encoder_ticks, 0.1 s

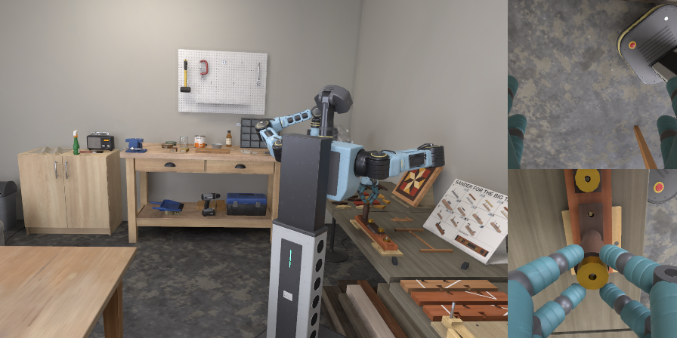R joints 100 36 -104 119 -87 80 131, 381 -86 150, 0 0 -100, -65 76 0, 11, tips 19 -14 131, 19 13 131, -19 14 131, -19 -14 131. L joints 116 62 -85 114 113 -110 105, 388 247 353, 0 0 -100, -65 -76 0, 112, tips 18 66 131, 19 -66 131, -19 -66 131, -19 66 131. Torso joints 683. Base. Camera -1318 -748 660, 75 63 -21, 65 -76 4
3186,2462,868,3401,1061,2953,3537,11,19,-14,131,19,13,131,-19,14,131,-19,-14,131,3365,2756,1083,3341,3334,795,3245,112,18,66,131,19,-66,131,-19,-66,131,-19,66,131,683,0,0,2048

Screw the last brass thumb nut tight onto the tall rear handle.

3176,2463,874,3400,1053,2957,3089,13,19,-15,131,19,14,131,-19,15,131,-19,-15,131,3363,2758,1082,3343,3333,797,3245,111,18,66,131,19,-66,131,-19,-66,131,-19,66,131,684,0,0,2048
